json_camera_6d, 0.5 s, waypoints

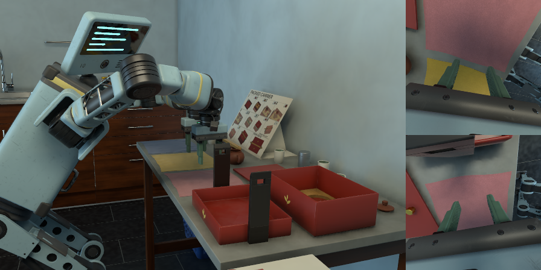R 22 83 1295, 0 97 22, -93 8 -36, 52. L -25 52 1476, -1 98 22, -93 7 -37, 53. Base. Camera 479, 1 -98 -22
{"right": {"position": [0.022, 0.083, 1.295], "rotation": [0.371, 0.208, -0.905, -0.928, 0.079, -0.363], "gripper": 0.052}, "left": {"position": [-0.025, 0.052, 1.476], "rotation": [0.376, 0.209, -0.903, -0.926, 0.071, -0.370], "gripper": 0.053}, "base": [0.000, 0.000, 0.000]}

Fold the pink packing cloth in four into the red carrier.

{"right": {"position": [0.035, 0.142, 1.316], "rotation": [0.288, 0.219, -0.932, -0.958, 0.065, -0.280], "gripper": 0.052}, "left": {"position": [-0.017, 0.102, 1.491], "rotation": [0.290, 0.216, -0.932, -0.957, 0.055, -0.285], "gripper": 0.052}, "base": [0.000, 0.000, 0.000]}
